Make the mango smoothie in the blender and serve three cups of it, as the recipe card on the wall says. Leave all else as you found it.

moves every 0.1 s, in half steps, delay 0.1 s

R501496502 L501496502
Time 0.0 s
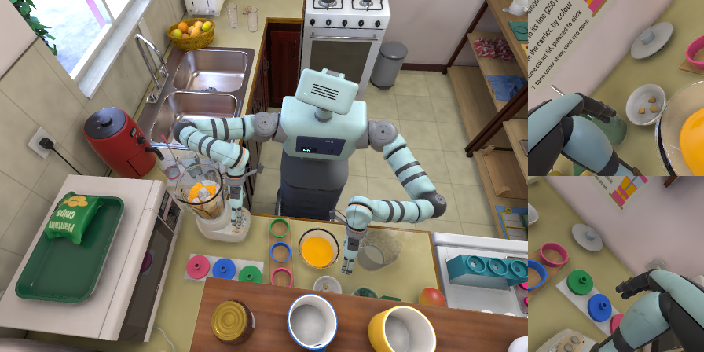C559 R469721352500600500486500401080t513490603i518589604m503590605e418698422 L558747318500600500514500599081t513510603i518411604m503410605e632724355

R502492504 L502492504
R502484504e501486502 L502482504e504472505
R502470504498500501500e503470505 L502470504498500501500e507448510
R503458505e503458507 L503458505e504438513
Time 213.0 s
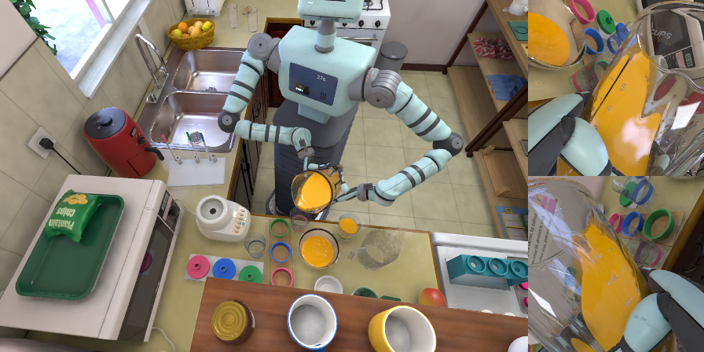C559 R545731384575495434455569443080t514469589i518611590m503610591e455709444 L548731381429496570553431549081t514531588i518390590m503390591e652704404

hold
hold
hold
Ri501484509
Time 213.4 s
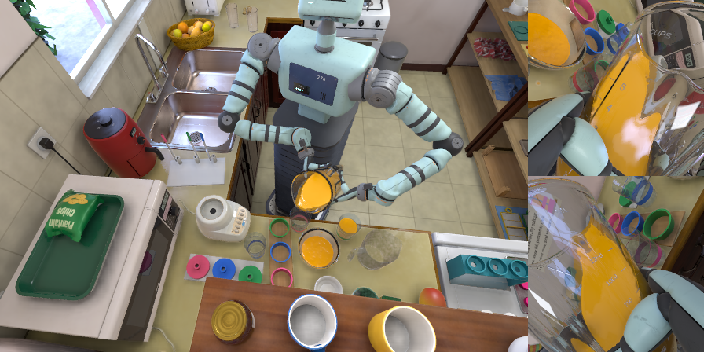C559 R545731384575495434455569443080t514469589i518611590m503610591e455709444 L548731381429496570553431549081t514531588i518390590m503390591e652704404

hold
hold
hold
hold
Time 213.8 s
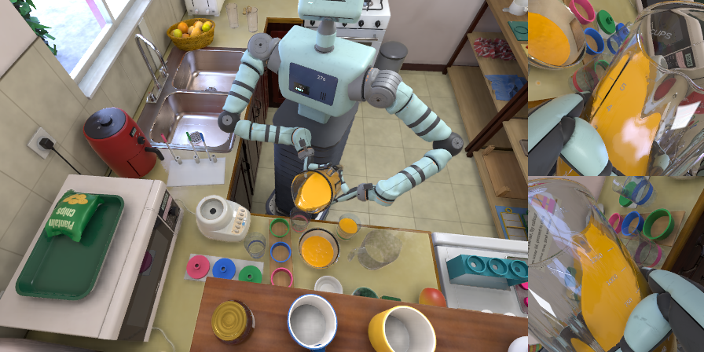C559 R545731384575495434455569443080t514469589i518610590m503610591e455709444 L548731381429496570553431549081t514531588i518390590m503390591e652704404

hold
hold
hold
Ri500485509 Li502517510
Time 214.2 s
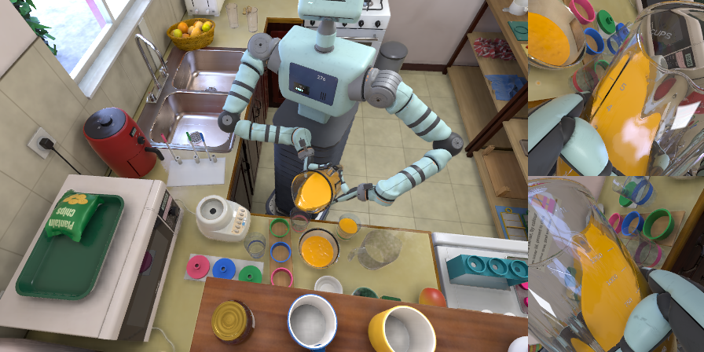C559 R545731384575495434455569443080t514469589i518610590m503610591e455709444 L548731381429496570553431549081t514531588i518390590m503390591e652704404

hold
hold
Ri501485509
L486488520
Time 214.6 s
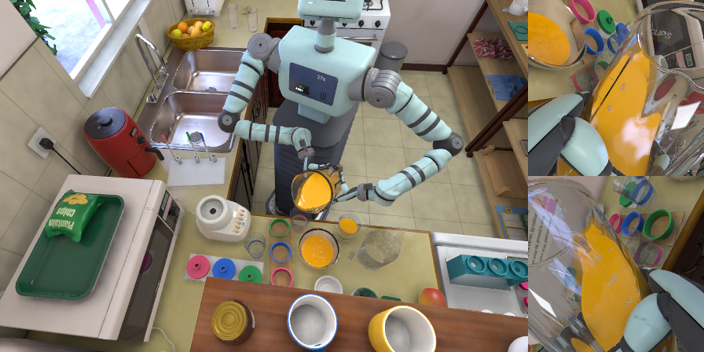C559 R545731384575495434455569443080t513469589i517610590m503610591e455709444 L548731381429496570553431549081t514531588i518390590m503390591e652704404

hold
Li501518510
Rt505508506
hold
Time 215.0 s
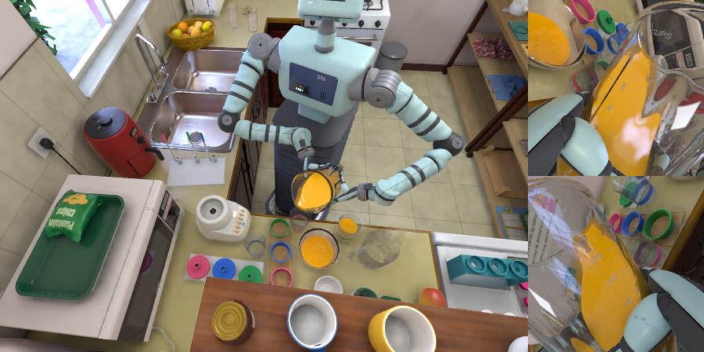C559 R545731384575495434455569443080t514469589i518610590m503610591e455709444 L548731381429496570553431549081t514531589i518390590m503390591e652703404

hold
Rt504508505
hold
hold
